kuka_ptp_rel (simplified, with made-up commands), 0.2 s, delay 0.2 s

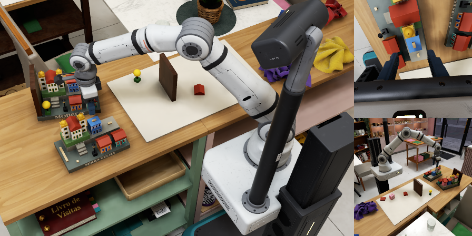R joints -48 40 79 0 61 -32, 480 467 190, 0 0 -100, 99 -17 0, 52. Torso joints 530. Base. Camera -591 812 1437, 54 -36 -76, -50 -86 5

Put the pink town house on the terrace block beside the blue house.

PTP_REL {A1 3.09, A2 -4.24, A3 6.62, A4 -0.11, A5 -1.89, A6 9.03}
